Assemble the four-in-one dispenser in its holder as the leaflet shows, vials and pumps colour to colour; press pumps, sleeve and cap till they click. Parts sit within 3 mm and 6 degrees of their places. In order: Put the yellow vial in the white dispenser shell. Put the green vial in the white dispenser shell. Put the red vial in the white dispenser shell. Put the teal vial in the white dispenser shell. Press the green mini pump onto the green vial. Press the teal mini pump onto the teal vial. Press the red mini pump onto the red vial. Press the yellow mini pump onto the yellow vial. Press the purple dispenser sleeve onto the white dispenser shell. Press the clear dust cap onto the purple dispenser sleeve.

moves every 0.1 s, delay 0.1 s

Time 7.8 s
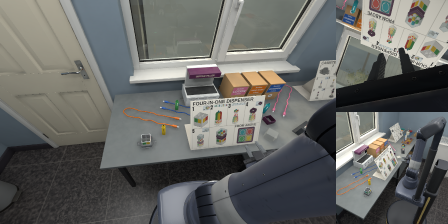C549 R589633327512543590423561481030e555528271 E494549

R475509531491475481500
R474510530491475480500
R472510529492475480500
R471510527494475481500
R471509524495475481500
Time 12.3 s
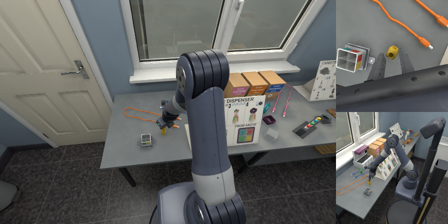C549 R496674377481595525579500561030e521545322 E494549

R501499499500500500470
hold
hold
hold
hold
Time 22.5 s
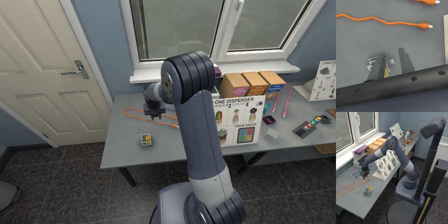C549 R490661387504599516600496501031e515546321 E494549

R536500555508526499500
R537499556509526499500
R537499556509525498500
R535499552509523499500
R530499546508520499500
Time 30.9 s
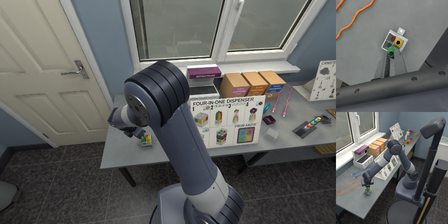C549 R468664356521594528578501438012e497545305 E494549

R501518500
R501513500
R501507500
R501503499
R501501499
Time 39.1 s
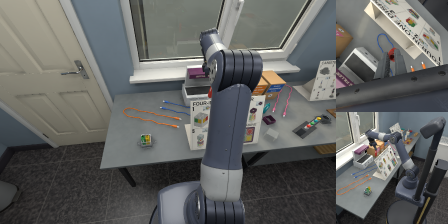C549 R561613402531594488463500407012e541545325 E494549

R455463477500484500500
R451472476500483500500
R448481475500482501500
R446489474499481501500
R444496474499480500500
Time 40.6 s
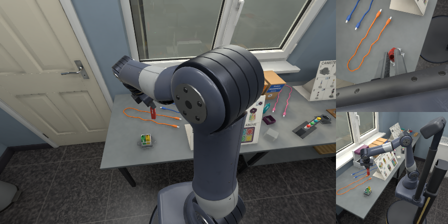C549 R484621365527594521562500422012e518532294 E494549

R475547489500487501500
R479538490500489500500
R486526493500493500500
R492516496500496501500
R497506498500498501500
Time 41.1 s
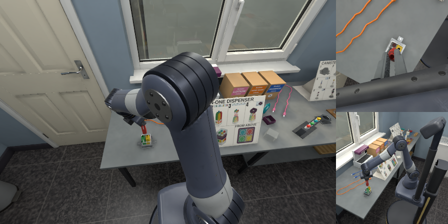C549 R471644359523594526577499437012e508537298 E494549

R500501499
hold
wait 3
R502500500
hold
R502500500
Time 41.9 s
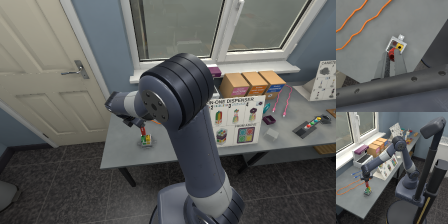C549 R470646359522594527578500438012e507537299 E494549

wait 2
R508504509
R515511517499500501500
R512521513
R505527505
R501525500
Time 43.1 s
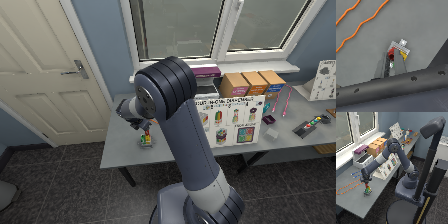C549 R474661364521594526579499438012e502543308 E494549

hold
R501508499
R501516499
R501519500
R501518499
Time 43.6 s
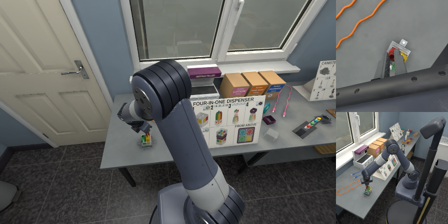C549 R474666364521594526579499439012e500545309 E494549

R501514499
R500508499
hold
R501500500
hold
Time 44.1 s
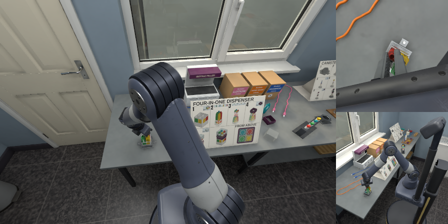C549 R474672364521594526579499439012e497548312 E494549

hold
R501499499500500500512
R501497499
R501486498
R500473497
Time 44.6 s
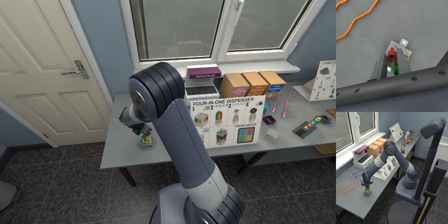C549 R474669364521594526579499439024e499547311 E494549

R502462494
R505454492
R507447490
R509443489
R509443488
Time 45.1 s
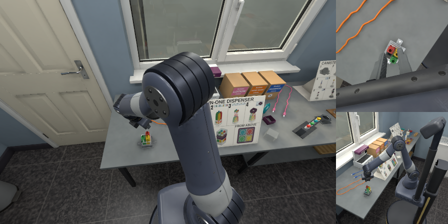C549 R476644359521594526579500439024e511535298 E494549

R509444488
R508451490
R508459492
R505472494
R503483496
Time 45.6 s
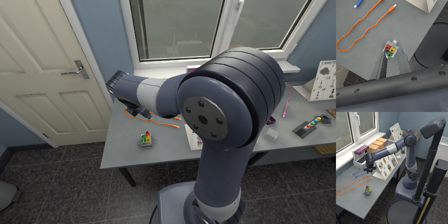C549 R479620355520594526579500439024e523529286 E494549

R502492498
hold
hold
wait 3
B501494500
B504484501
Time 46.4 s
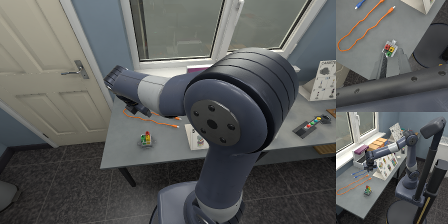C549 R480618354521594526579499439024e523529285 E494549

B507473501
B509463501
B511455502
B513447502
B515441502
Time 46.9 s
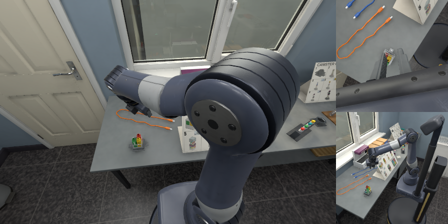C549 R480618354521594526579499439024e524529285 E494549

B515437502
B516436503
B516436503
B515440502
B513445502
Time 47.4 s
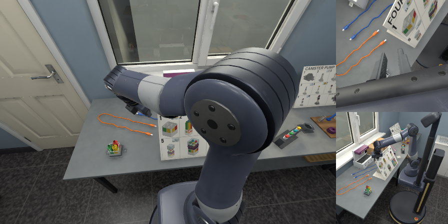C549 R480618354521594526579499439024e523529285 E494549

B512450502
B510459502
B508467501
B506478501
B503489500
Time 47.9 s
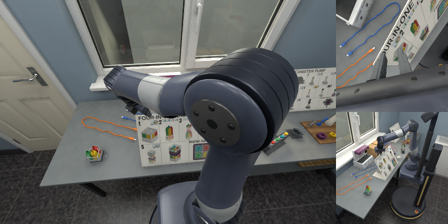C549 R480618354521594526579499439024e523529285 E494549

hold
hold
hold
hold
R511497506499499500506
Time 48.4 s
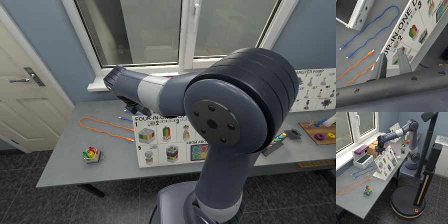C549 R480618354521594526579499439024e523529285 E494549

R523495513497498501500
R537492520496497501500
R547490524496496501500
R555488524496495502500
R559487521496495502500
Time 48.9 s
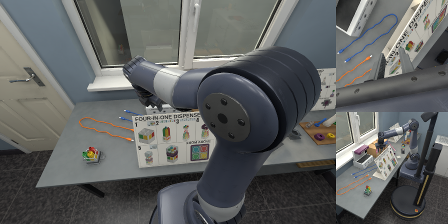C549 R494615362519596522582497443030e528528285 E494549

R561489515497495502500
R563492510497495502500
R563497508498495502500
R564502509499495502500
R562508510500495502500
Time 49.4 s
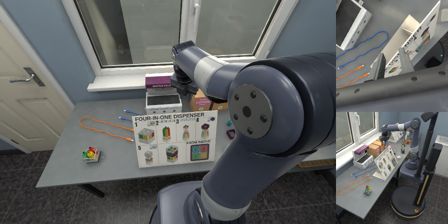C549 R526611371511598517587499451030e536527282 E494549

R562514511500494501500
R560521512501493501500
R558526513502491501500
R555532513503490500500
R551535514503489500500
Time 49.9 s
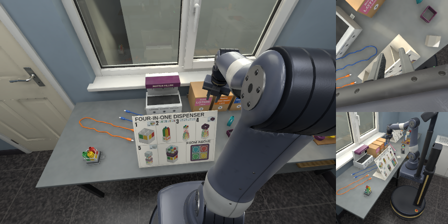C549 R561621378504598521593504464030e544529292 E494549

R549539514504488500500
R548541514504487499500
R547541514505487498500
R547541515505486498500
R546540515505486498500
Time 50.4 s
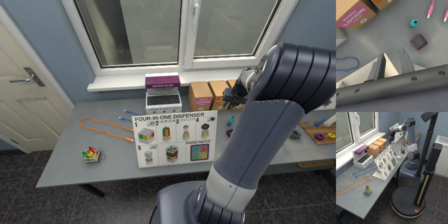C549 R585640385499596527599505485030e556536306 E494549

R544539514506486497500
R538534511505488497500
R528526508504491497500
R518516506503494498500
R510508503502497499500
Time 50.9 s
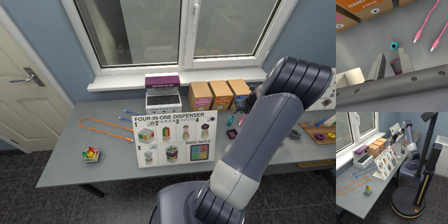C549 R607660393496593536600501509030e574550319 E494549

R504503501
R500501500
hold
hold
hold
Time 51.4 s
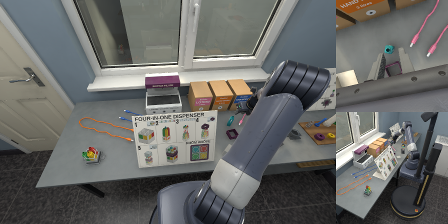C549 R609661393496593537599500511030e575551320 E494549

hold
R499500499
R498500499
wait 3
R498504500500492500500
R495510501500485500500
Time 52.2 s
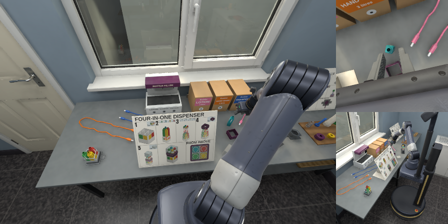C549 R609661393496593537599500511030e574551320 E494549

R494515501500481500500
R494516502500480499500
R495518504500486500500
R495519505500494500500
R496515504
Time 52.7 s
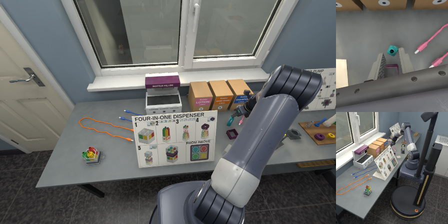C549 R606669395485593534592500540030e578557325 E494549

R498509503501500500470
R499504501
R500501500500500500500
hold
hold
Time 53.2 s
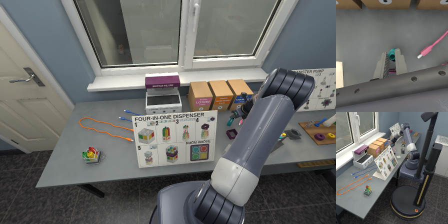C549 R605674396485593534591500541013e579560327 E494549

hold
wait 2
R499484499
R498466499500501500500
R495450497499503500500
R491442494498505500500
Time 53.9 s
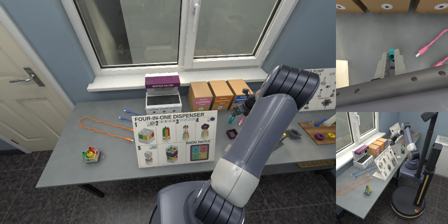C549 R605665396485593534592500540012e577556325 E494549

R485440486498506500500
R479443477499507500500
R474453468499507500500
R469459460498506500500
R467464456498505500500
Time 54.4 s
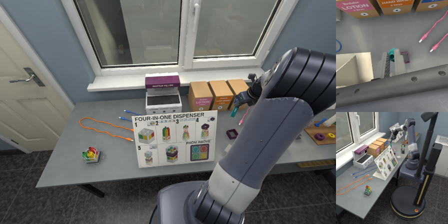C549 R594635385490594533596500529012e563538307 E494549

R466465455499505500500
R462466457499504501500
R457469460498502501500
R452473468498499500500
R445476474499495500500
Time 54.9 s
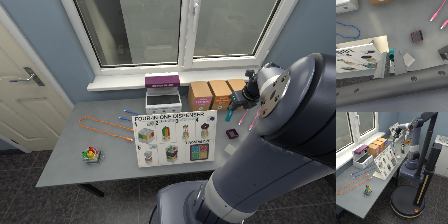C549 R574617362492594532598501522012e544527279 E494549

R440482483499491500500
R437487490499489500500
R433492498499487501500
R433496502499485501500
R432499501500485501500
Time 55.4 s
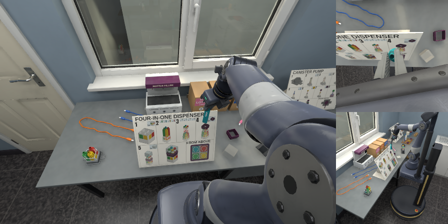C549 R537609356488595528591499542012e538527260 E494549

R433500497500486501500
R433500490500485501500
R435501484500485501500
R436501477500485501500
R438501471500485501500
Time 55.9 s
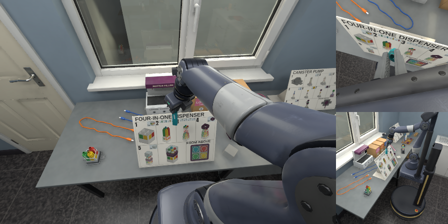C549 R505610350482595524578499562012e542527260 E494549

R443502465500485502500
R446503459500485502500
R446505459500486501500
R444508463500486501500
R441512469500487501500
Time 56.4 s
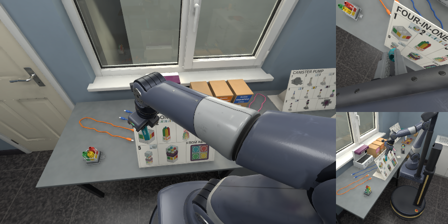C549 R476611330476595520560498580012e547527261 E494549

R439516474500490502500
R438519483500493502500
R437523492500496502500
R437526501500500502500
R440528508500502502500
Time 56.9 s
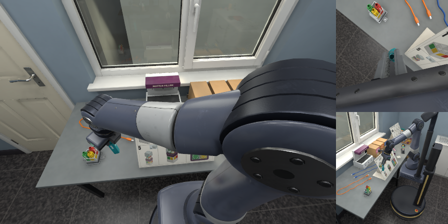C549 R444621320472594518549498587012e531527274 E494549

R441530515500504502500
R443530519500506503500
R445530519501506503500
R446530519501506502500
R454526517501506502500
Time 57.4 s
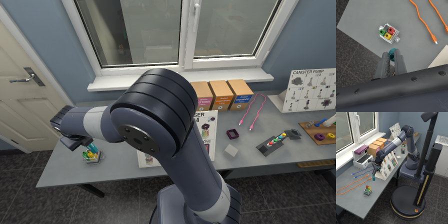C549 R413637328472594521557499582012e500537287 E494549

R462522514501505502500
R475515509
R485509505500501501500
R494504502500501501500
hold
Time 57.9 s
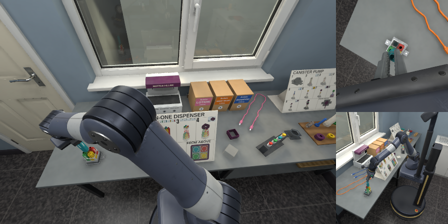C549 R398645334471593523562500578012e484548292 E494549

R500500500
hold
R500500501
R493504508499500500500
R487511515
R490521512499499500500
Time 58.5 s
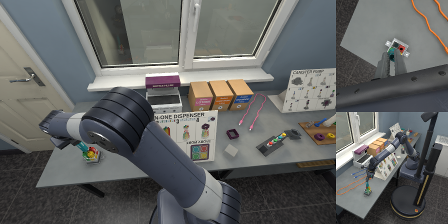C549 R396647336471593523563500578012e480553295 E494549

R497527505
R500524501
R501517499
R501513499
R501511499
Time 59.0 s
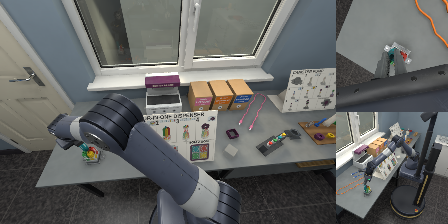C549 R394658338471593522562501578012e476557297 E494549

R501506500
hold
hold
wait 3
R502499500
hold
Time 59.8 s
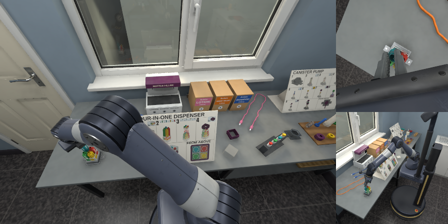C549 R394661338471593522562501578012e475559298 E494549

R502499500
hold
hold
R501507500
R501516499
R501520499
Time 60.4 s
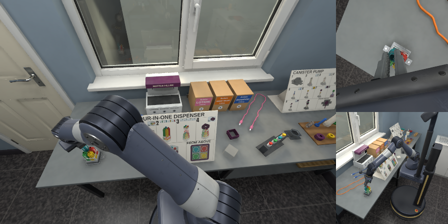C549 R394663339471593522562501578012e475559298 E494549

R501517499
R502512499
R502508500
R501503500
hold
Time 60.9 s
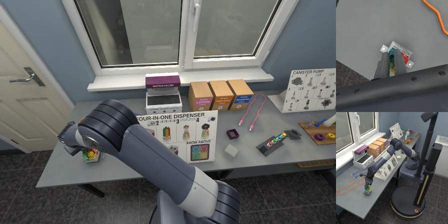C549 R394671338471593522562501578012e472563299 E494549

hold
R501499500500500500512
R501497500
R504485499
R510472498500500500505
